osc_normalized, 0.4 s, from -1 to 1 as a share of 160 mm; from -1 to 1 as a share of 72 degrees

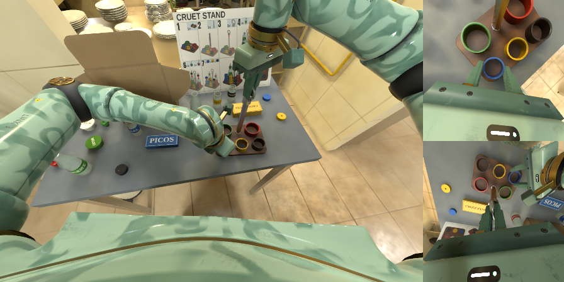R 463 -87 207, 0 0 -100, -61 79 0, 7. L 388 -30 37, 31 -29 -91, -70 -71 -1, 44. Base. Camera 145 3 470, 51 2 -86, 4 -100 0

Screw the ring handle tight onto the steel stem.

[0.004, 0.000, -0.001, 0.000, 0.001, 0.001, 0.52, 0.000, 0.000, 0.000, 0.000, 0.000, 0.000, 0.37, 0.000, 0.000, 0.000]
